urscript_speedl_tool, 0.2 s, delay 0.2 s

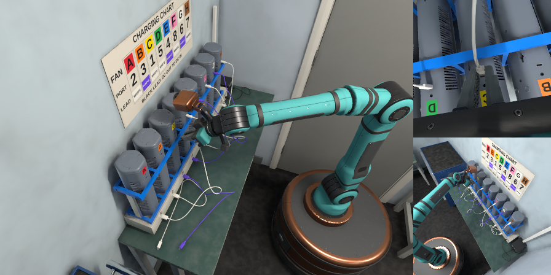R -74 729 643, -72 64 26, -34 -1 -94, 11. Camera 1833, 0 75 66, 100 0 0

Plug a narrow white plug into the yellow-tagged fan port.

speedl(in_tool([0.000, -0.004, 0.000, 0.00, 0.00, 0.00]), a=5)
rq_move(255)
